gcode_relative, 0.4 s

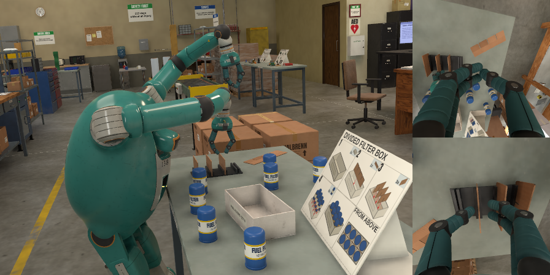R 330 249 107, -7 -2 -100, -95 -30 8, 23, tips 0 -20 145, 12 19 146, -12 19 146. L 398 411 367, 20 11 -97, 91 34 23, 0, tips 0 5 144, 12 -6 146, -12 -6 146. Base. Camera 500 -1494 576, -13 97 -23, 99 12 -7

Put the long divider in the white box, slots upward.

T2 G91 G1 X23.5 Y15.0 Z-34.2 A-1.3 B1.6 C15.8 S81.0
T2 M100 (thumb) 0.0 34.4 -0.7
T2 M100 (index) 0.0 -33.9 -0.8
T2 M100 (middle) 0.0 -33.7 -0.9
